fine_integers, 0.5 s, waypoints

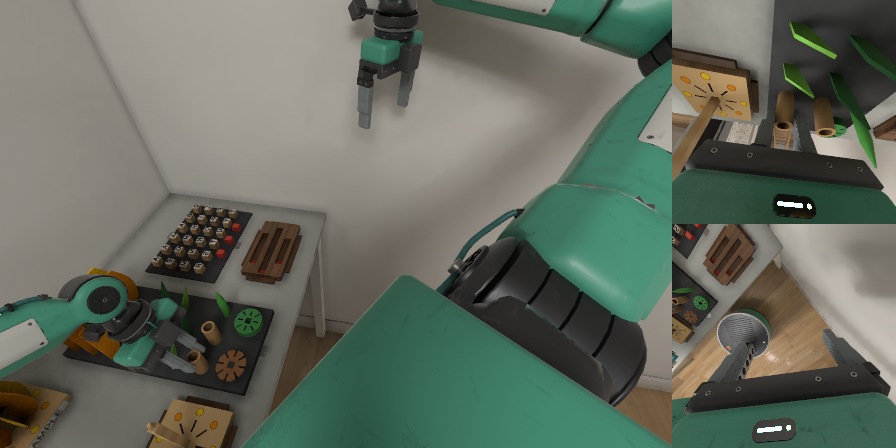R 410 -527 402, 0 0 -100, 0 -100 0, 110. L 462 -43 63, -39 -24 -89, 53 -85 0, 26. Base. Camera 109 -62 654, 47 -52 -71, -74 -67 0
40998,-52690,40239,-31397,1,39,11000,46153,-4250,6303,28242,8092,-6819,2630,0,0,0

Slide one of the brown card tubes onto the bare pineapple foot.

40995,-52697,40237,-31407,1,23,11000,46081,-4127,10674,28243,8095,-6819,2445,6,-2,-6
